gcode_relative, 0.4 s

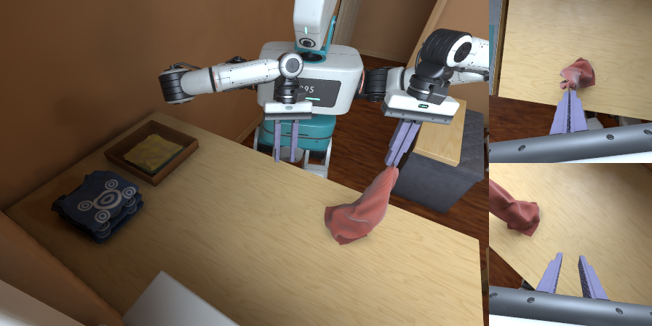R 349 -43 167, 37 8 -92, 22 -98 0, 34. L 402 218 251, 18 -2 -98, -7 -100 1, 2. Base. Camera 906 -67 690, -69 -12 -71, -17 98 0

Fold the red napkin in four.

T1 G91 G1 X0.2 Y24.4 Z-10.4 A-0.5 B3.7 C-5.6 S33.7
T2 G91 G1 X8.5 Y31.0 Z-27.1 A0.1 B1.0 C1.4 S4.5
